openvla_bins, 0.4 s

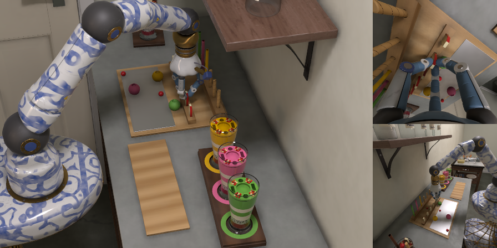R -3 -93 1820, 0 74 67, -97 15 -17, 7, tips 0 -13 147, 9 6 146, -9 6 147. Base. Camera 2053, 0 -74 -67

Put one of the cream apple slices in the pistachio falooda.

120 115 78 132 147 143 5 128 128 128 128 127 128 128 128 128 128 128 128
